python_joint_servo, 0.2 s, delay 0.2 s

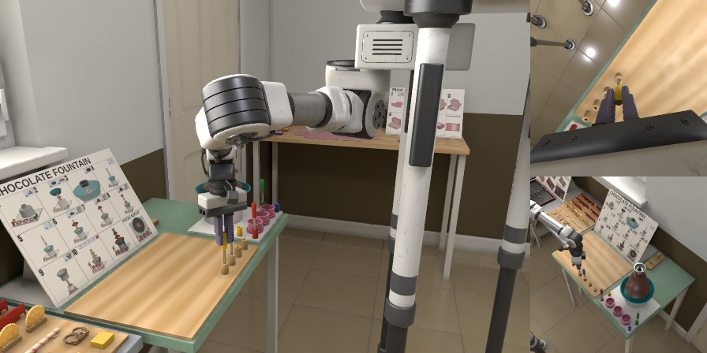R joints -69 99 113 139 102 70 150, 539 30 102, -2 3 -100, 64 77 2, 12. Torso joints 674. Base. Camera 176 947 562, 26 -92 -29, -96 -27 0
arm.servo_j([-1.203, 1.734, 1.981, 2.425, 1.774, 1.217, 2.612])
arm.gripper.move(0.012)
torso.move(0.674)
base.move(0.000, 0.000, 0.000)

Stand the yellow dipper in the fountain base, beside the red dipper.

arm.servo_j([-1.218, 1.781, 1.901, 2.445, 1.686, 1.236, 2.627])
arm.gripper.move(0.000)
